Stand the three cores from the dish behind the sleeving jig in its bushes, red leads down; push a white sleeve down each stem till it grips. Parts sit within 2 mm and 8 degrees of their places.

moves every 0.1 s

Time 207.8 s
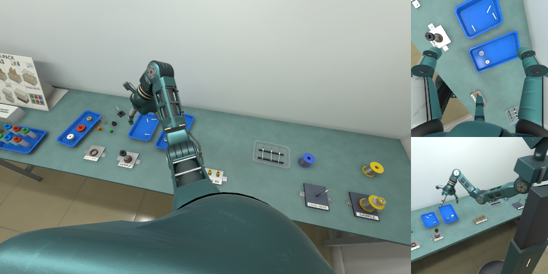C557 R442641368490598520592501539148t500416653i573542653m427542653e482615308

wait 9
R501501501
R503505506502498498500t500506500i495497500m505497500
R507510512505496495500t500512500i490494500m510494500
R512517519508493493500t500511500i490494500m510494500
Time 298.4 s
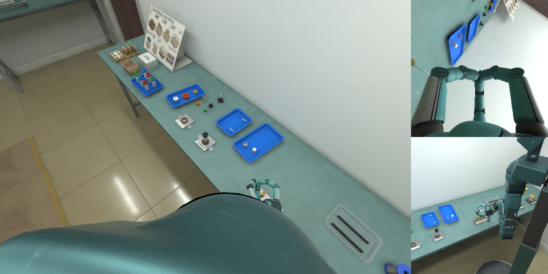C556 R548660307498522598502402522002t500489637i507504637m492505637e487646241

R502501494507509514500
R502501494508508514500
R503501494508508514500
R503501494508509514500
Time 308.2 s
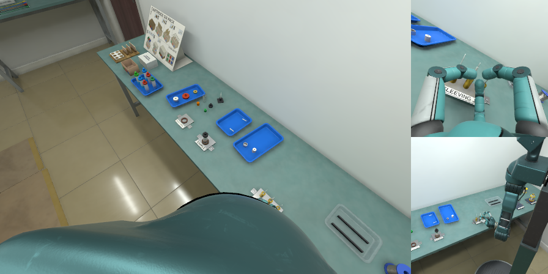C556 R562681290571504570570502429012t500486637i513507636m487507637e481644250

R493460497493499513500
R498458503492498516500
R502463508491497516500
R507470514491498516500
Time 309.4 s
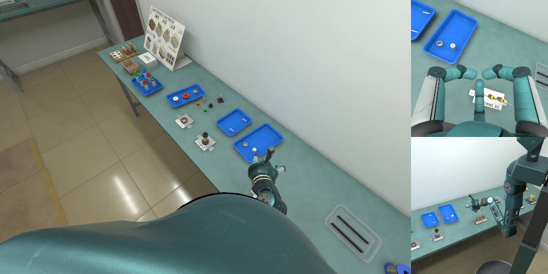C557 R560662322549571550557518420012t500486637i513507636m487507637e494647237

R488506522496504507500
R494504510
hold
hold
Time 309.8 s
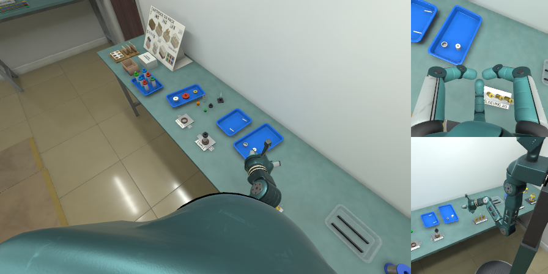C557 R558664326547575547554518418012t500486637i513507636m487507637e498647239

hold
hold
hold
R500501500499500500500
R500501500
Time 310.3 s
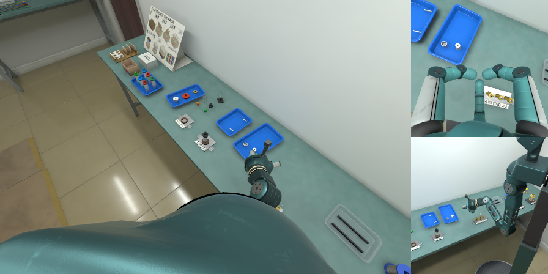C557 R558664326547575547554517418012t500486637i513507636m487507637e498647239

hold
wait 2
B507500503
B520500509
B535501518
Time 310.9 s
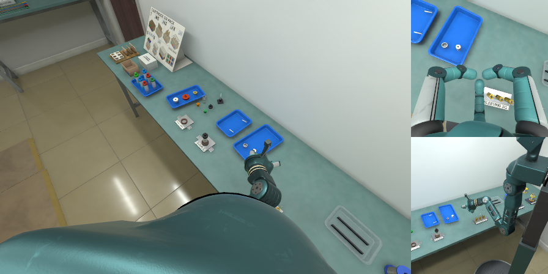C556 R558663327547575547554518418012t500486637i513507636m487507637e499647241

B546501526
R501503506 B554502529
B559502530
B559502529
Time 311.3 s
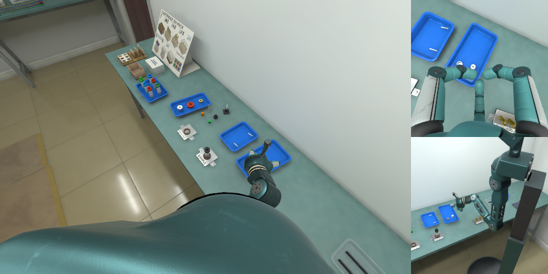C557 R557664326547575547554517418012t500486637i513507636m487507637e498647239

B553502525
B544501521
B532501514
B517501508
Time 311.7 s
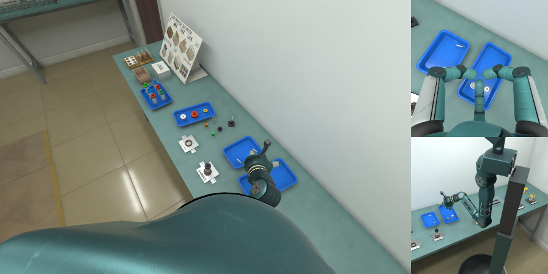C557 R557664325547575546554517418012t500486637i513507636m487507637e498647238

R499498496
R499498495501500500500
hold
R500500500
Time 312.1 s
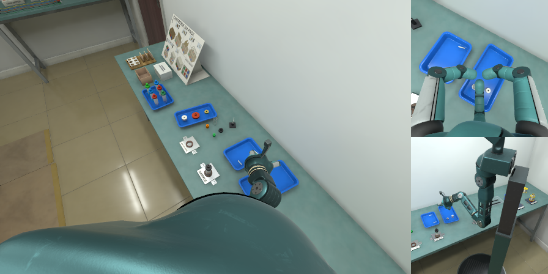C556 R558664326547575547554518418012t500486637i513507636m487507637e499647240

hold
hold
hold
hold
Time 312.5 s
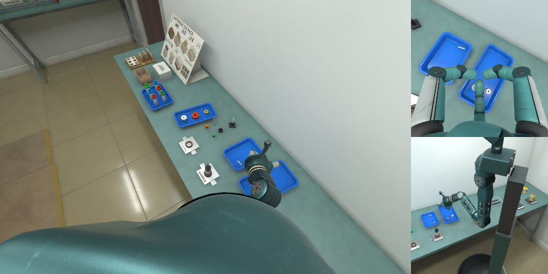C557 R558664325546575547554518418012t500486637i513507636m487507637e498647239

R498501502499501502500
R496504507498503506500
R493508512496505509500
R491509514495507512500
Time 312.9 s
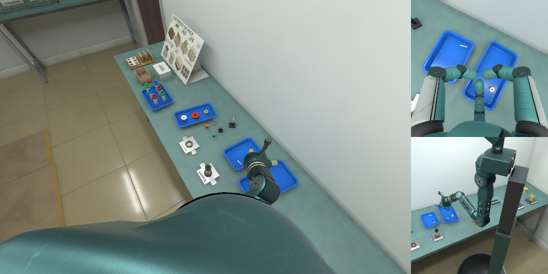C556 R556666328542580543549519415012t500486637i513507636m487507637e501647241

R489510515494507513500
R488510516494508514500
R487510516494508514500
R487510516494508514500
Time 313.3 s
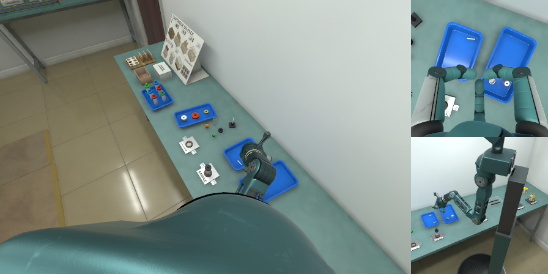C556 R550671335529591530535519408012t500486637i513507636m487507637e507647250

R487510516494508514500
R487510516494508513500
R488511516493508513500
R489513515492508513500
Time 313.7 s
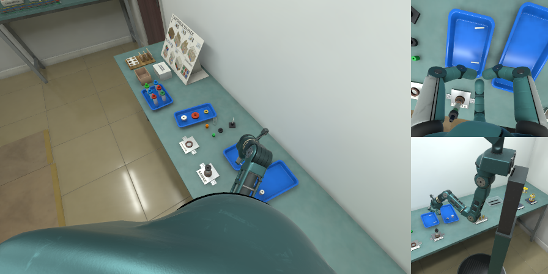C557 R544676341513597518520515403012t500486637i513507636m487507637e511646259

R492517511491506511500
R495520507489503508500
R498517503491501505500
R500511501494500503500
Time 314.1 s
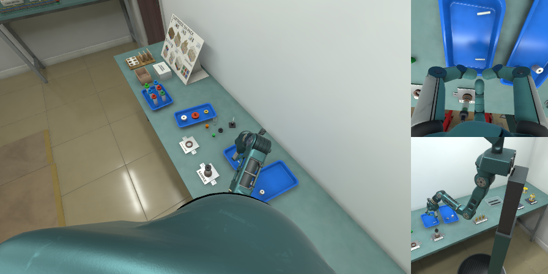C557 R541683344501600503512503401012t500486637i513507636m487507637e515643268

R500505500497500502500
hold
R500500499
hold
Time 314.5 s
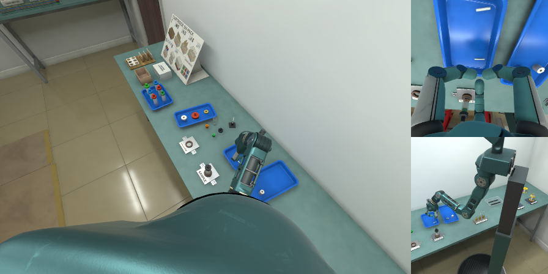C556 R541685344500600500512500401012t500486637i513507636m487507637e515643269

hold
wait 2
Rt500494500i505503500m495503500
Rt500488500i510506500m490506500
Rt500484500i514508500m486508500
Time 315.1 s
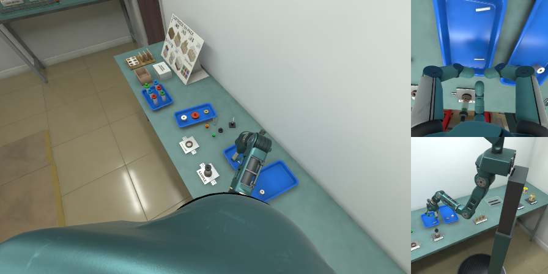C557 R541685344500600500512500401022t500480637i516509636m483510637e515643269

Rt500484504i516509506m485509506
Rt500485511i513508512m484509513
Rt500483515i513507514m488507513
Rt500482511i516509511m484509510
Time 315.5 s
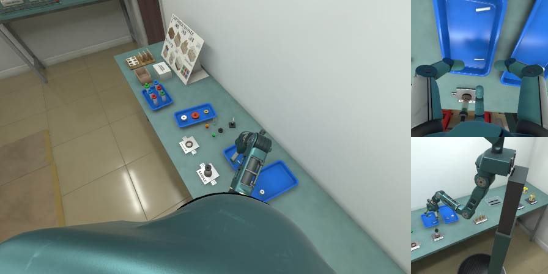C557 R541685344500600500512500401064t500460647i534520647m464521648e515643269

Rt500481505i517510505m484509504
Rt500482501i518510502m483510502
Rt500482500i517510500m483510500
Rt500482500i516509500m484509500
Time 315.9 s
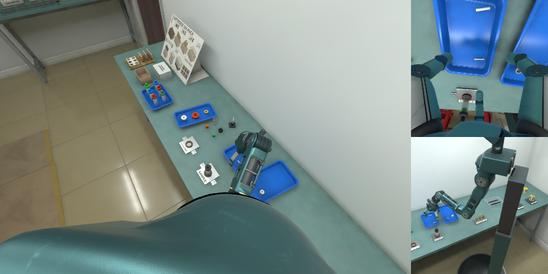C557 R541685344500600500512500401116t500433653i558533653m443533653e515643269

Rt500484500i516509500m484509500
R502500502501500498500t500488501i513508500m487508500
R508501505503500496500t500492500
R514501508505499492500t500494500
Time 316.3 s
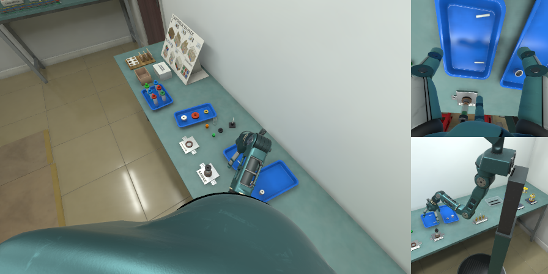C557 R544685346504600504513503401148t500417653i573542653m427542653e515643269

R522501512508499488500t500497499
R525502514510499486500
R525504513510498487500
R519508511508498490500
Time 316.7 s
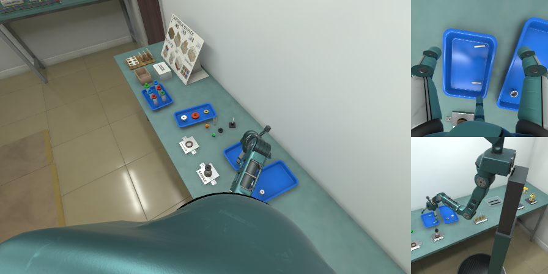C556 R555686352522596517517513402148t500415652i573542653m427542653e515644267

R510514506504500494500
R503516502
R500513500
R501508500
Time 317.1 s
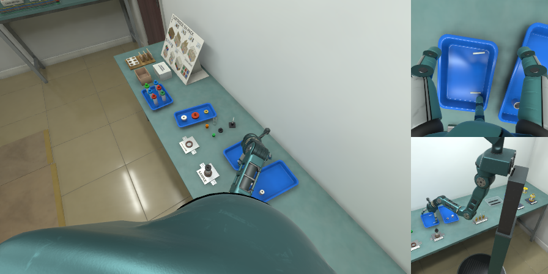C557 R556692353525595519517515403148t500415652i573542653m427542653e514644266

R503504502
R506500504
R507500505
R507500505
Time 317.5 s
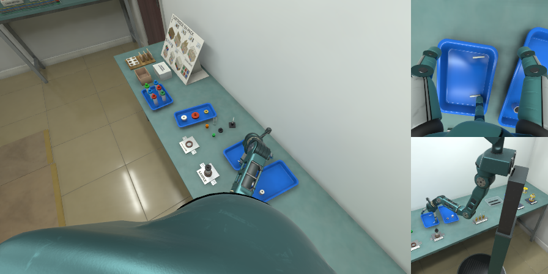C557 R559693355525595519517515403148t500415652i573542653m427542653e516643268

R506500505
R505499506
R505499507501500500500
R504500507
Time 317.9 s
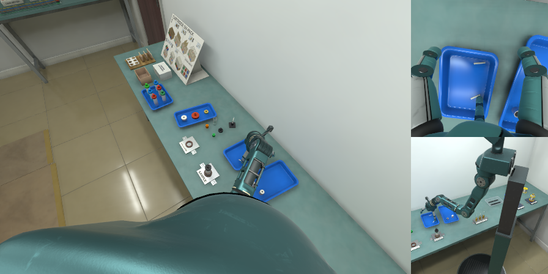C557 R561693357525595519517516403148t500415652i573542653m427542653e517642271

R503500507
R502499507
R501499507
R500497505
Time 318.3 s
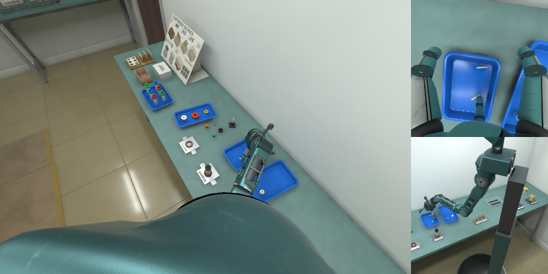C557 R562692360525595519517515403148t500415652i573542653m427542653e519641273

R500491502
R500486500
R500484500
R500487500
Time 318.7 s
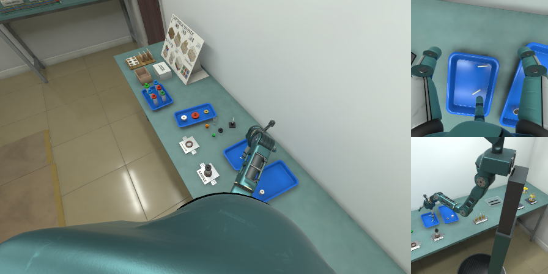C556 R562687361525595520517516403148t500415652i573542653m427542653e519641274

R501493500
hold
hold
hold
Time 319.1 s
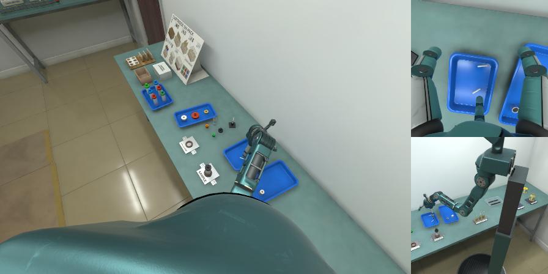C557 R562686360525595520517516403148t500415652i573542653m427542653e519641274

hold
hold
R499499501
hold
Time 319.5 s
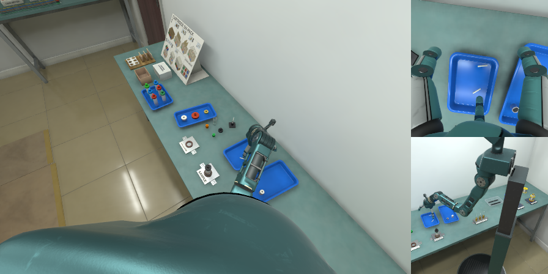C557 R562685361525595520517516403148t500415652i573542653m427542653e519641274

hold
hold
hold
R495500496498500502500
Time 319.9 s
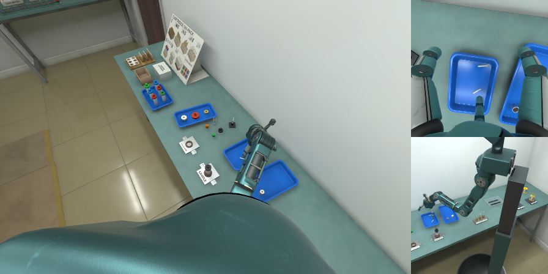C557 R561685360525595519517515403148t500415652i573542653m427542653e519641274

R488501493496500505500
R480503488493501508500
R474503485491501511500
R472503484491501512500
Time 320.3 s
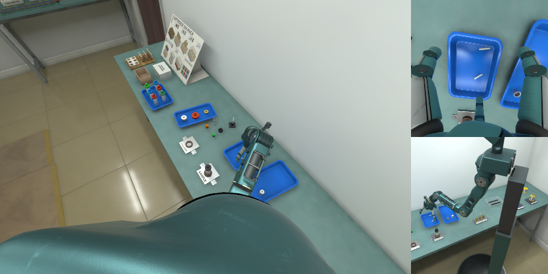C557 R554686356515598510515508401148t500415652i573542653m427542653e518641274

R473503484492501512500
R479503487493501509500
R486502492495501506500
R493501496
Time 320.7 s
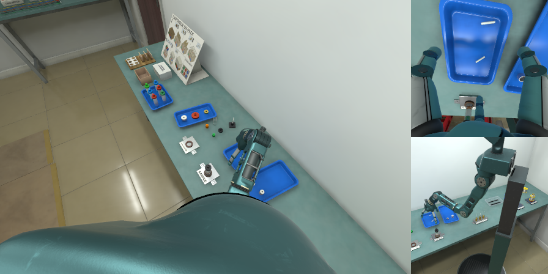C556 R544688350501600500512500401148t500415652i573542653m427542653e517641273

R498500499499500501500
hold
hold
hold
